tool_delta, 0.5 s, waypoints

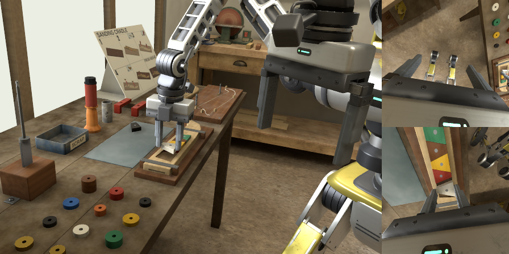R -32 373 799, 0 100 0, 95 0 -30, 41. L 150 162 396, 0 100 0, -58 0 82, 110. Camera 439, 3 37 93, 100 -7 0

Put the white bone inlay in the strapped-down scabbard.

R504500514500500501490 L500500500500500500500
